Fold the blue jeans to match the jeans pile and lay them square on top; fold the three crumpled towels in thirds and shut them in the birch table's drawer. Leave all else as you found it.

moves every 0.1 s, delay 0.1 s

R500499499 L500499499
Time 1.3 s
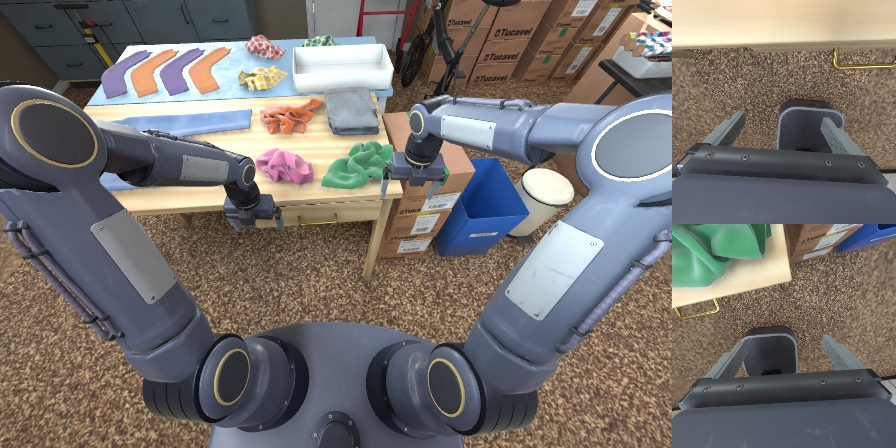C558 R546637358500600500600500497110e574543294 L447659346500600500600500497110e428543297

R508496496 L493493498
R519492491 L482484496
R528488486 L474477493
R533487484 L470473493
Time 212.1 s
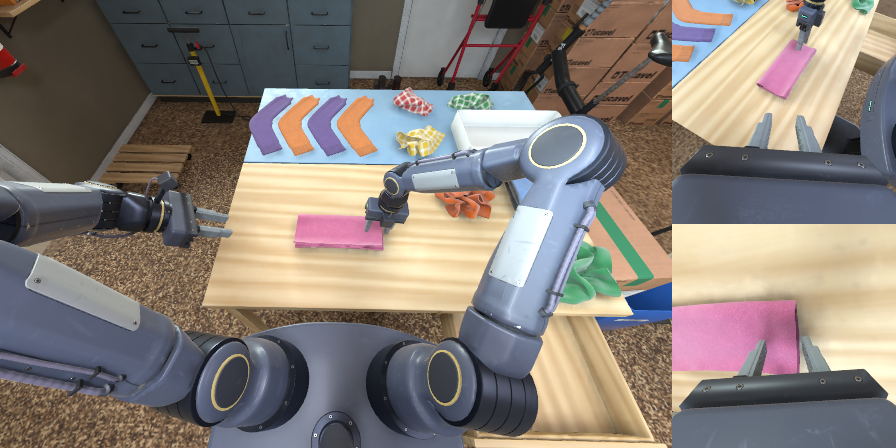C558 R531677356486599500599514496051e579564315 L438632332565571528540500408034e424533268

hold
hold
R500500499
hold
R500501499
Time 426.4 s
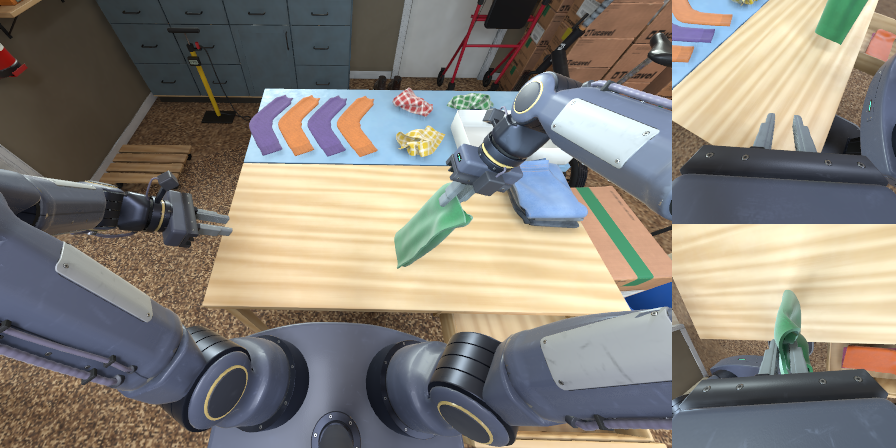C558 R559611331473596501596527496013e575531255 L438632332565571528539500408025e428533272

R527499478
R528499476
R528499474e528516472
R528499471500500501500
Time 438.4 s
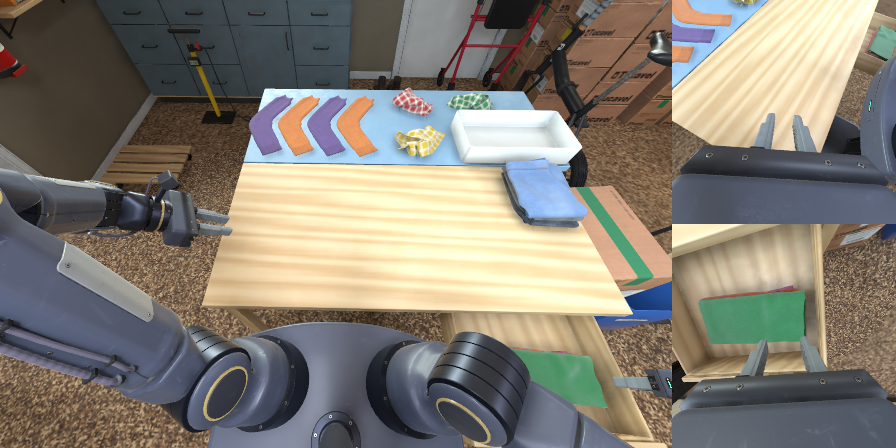C558 R662672254486599508598515490046e614593199 L438632332565571528539500408025e429533272

R494490496501501500500
hold
hold
hold
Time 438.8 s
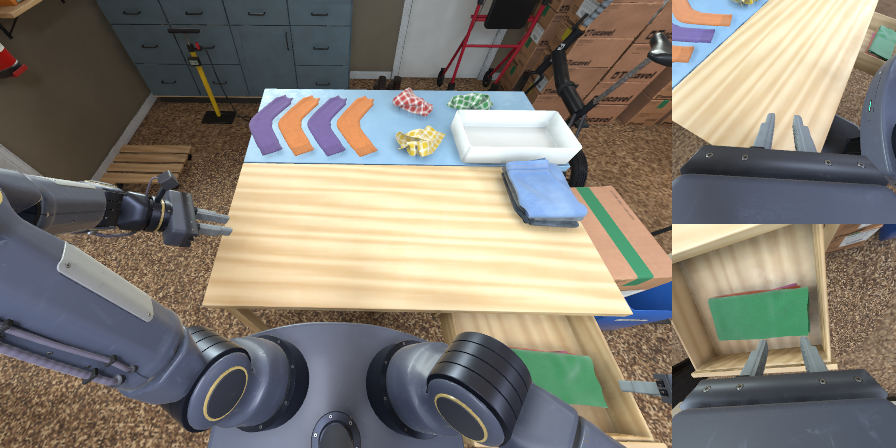C558 R659668252487599510598515488046e610590197 L438632332565571528539500408025e429533272

R495499494501505501500e494504492
R490499488503510501497e486502485
R489499486504512501500 L499500499
R489498486504513502500
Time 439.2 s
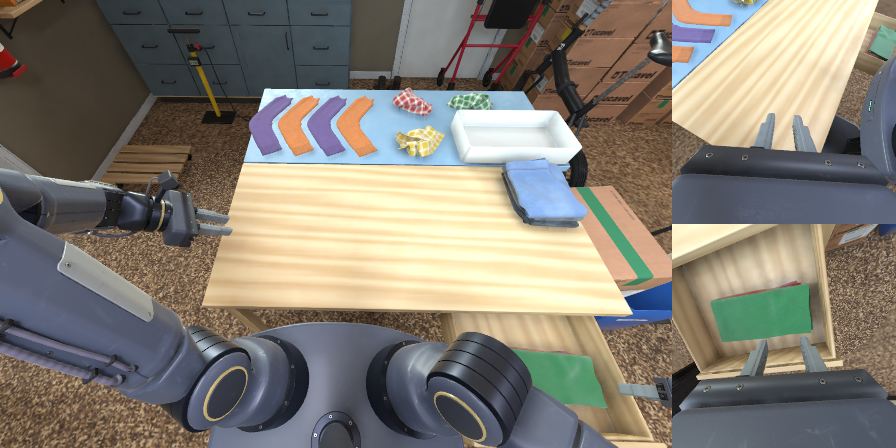C558 R657668250486598513597516481046e607590193 L438632332565571528539500408025e428533272

R489498485504513503500
R488499484505513503500
R487499485505513502496
R487498485505515502494
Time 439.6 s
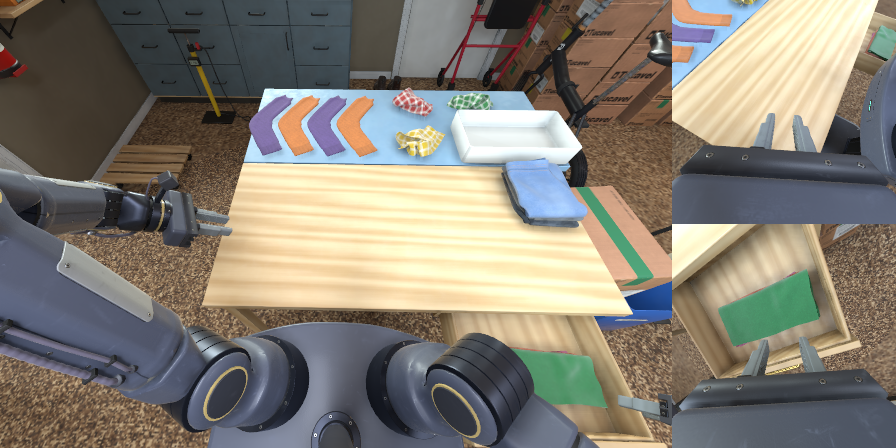C558 R653668243486597522591521464043e599590187 L438632332565571528539500408025e428533272

R487498484505515503500
R488499483505515503500
R487499483505515503500
R487499484505516503496
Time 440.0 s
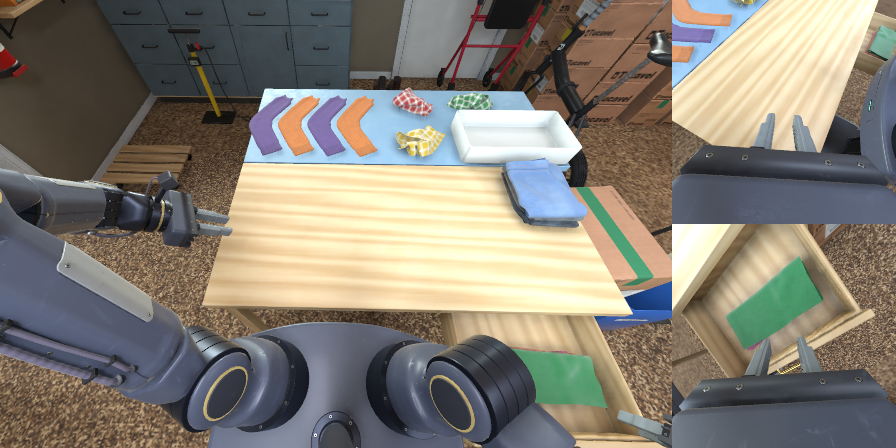C558 R647667236489594532579528446037e589590180 L438632332565571528539500408025e429533272

R487499484505516503500
R487500484505516503500
R486500483506515504500
R485501483508514506500e478499494
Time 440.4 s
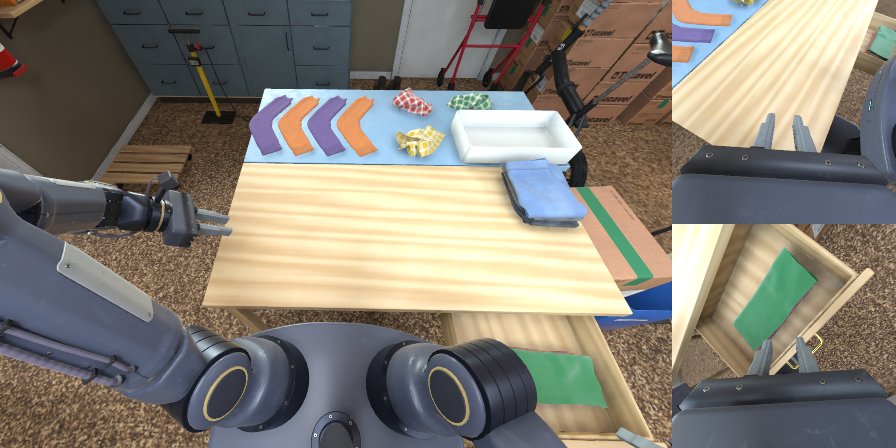C558 R642667230493591541565535432033e577590175 L438632332565571528539500408025e429533272

R484504482509513507500e481497496
R483507481508513508497e483495497
R483510481508514508500e486494499
R484512482508514507500e487499498
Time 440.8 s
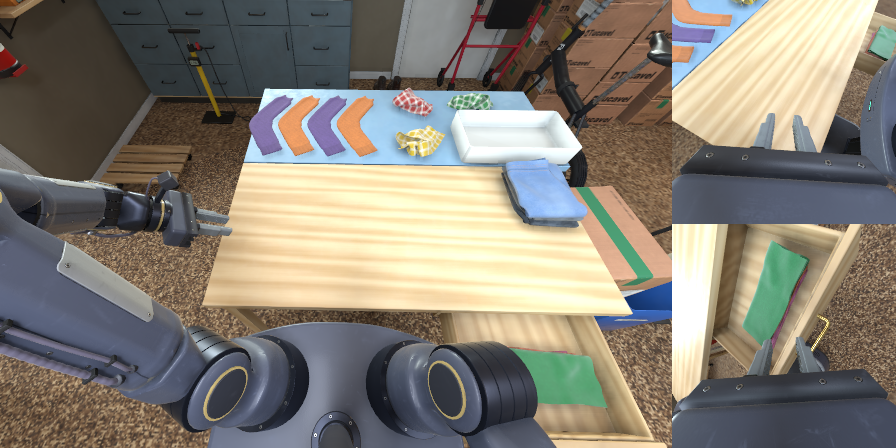C558 R635669221495584554543550425033e568589173 L438632332565571528539500408025e429533273

R486513484509513507500e488504497
R488515486509513507500e492505497
R491516488508513507500e497505498
R494516491507512507500e500507498
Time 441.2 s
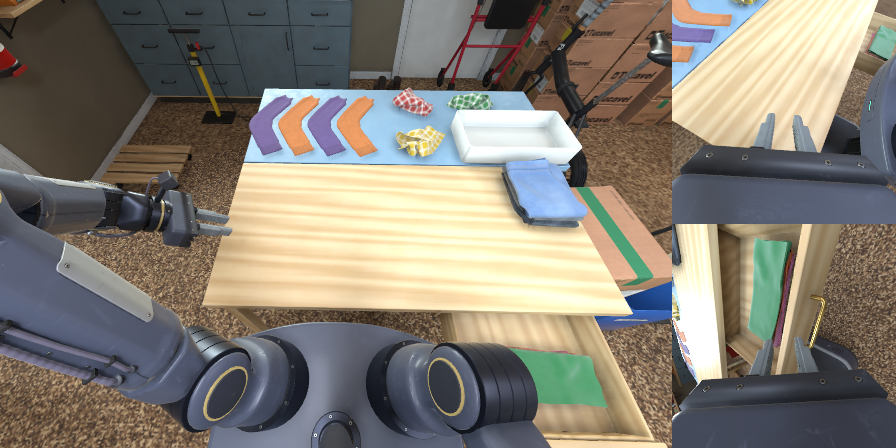C558 R629675214499576565521564426030e563590172 L438632332565571528539500408025e429533273

R497517495508508505500e504511498
R498518497509505504500e508514498
R499521498509503503500e512519498
R499524498509502502500e513524498
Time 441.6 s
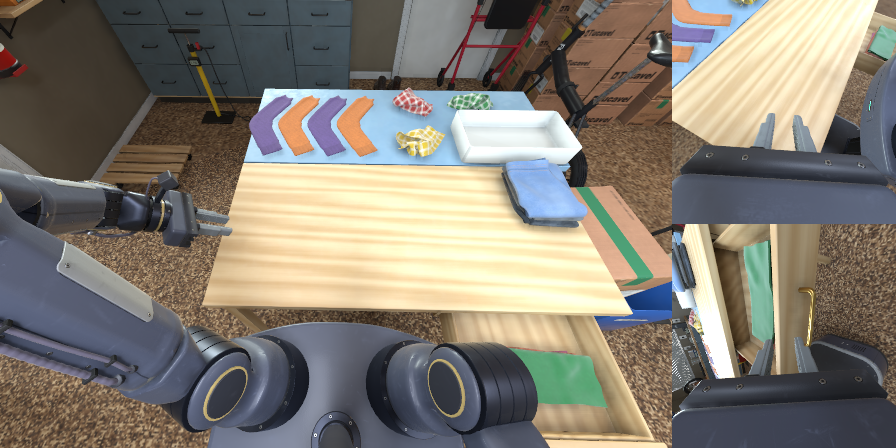C558 R627682211502567574505574433030e564594171 L438632332565571528539500408025e429533273

R499527499509502502500e514525499
R499528500509502502500e518525501
R500527500508502502500e518526502
R500526500507501502500e515526503
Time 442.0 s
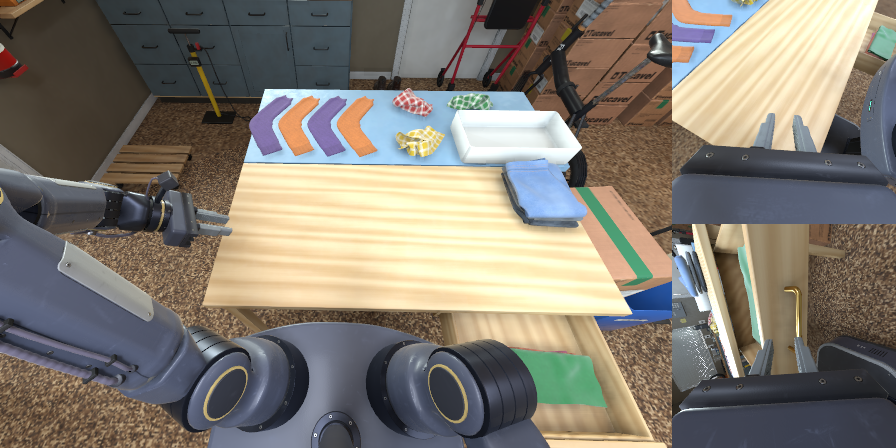C558 R626694210503556583501583444030e571605171 L438632332565571528539500408025e429533273

R500516501504501501500e510515502
R500505501
hold
hold
